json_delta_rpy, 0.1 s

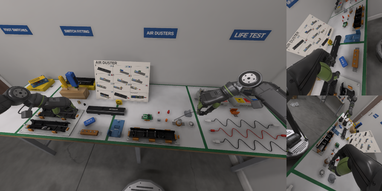R 451 -271 196, 1 0 -100, -1 100 0, 8, tips 15 31 124, 15 63 125, 7 45 63, -10 42 56, -22 41 51. L 421 442 141, 0 0 -100, -65 76 1, 18, tips 15 -24 124, 15 -70 125, 6 -43 74, -10 -40 66, -22 -39 60. Base. Camera 104 7 637, 71 5 -70, 7 -100 0

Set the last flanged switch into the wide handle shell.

{"right": {"position": {"x": 3.2, "y": 23.9, "z": -0.1}, "grip": 0.00}}
